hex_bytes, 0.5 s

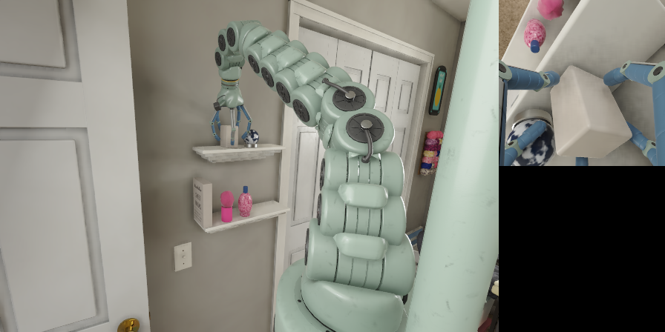R -73 61 900, -3 86 51, -22 -50 84, 88, tips 0 -50 192, 47 -15 192, 30 41 191, -29 40 192, -47 -15 191. Camera 401, 1 20 98, 100 -3 0

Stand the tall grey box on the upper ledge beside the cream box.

7E48B467D8008008007F88007E980081A7F47FF80A8117FF7F08128007E07F77FF
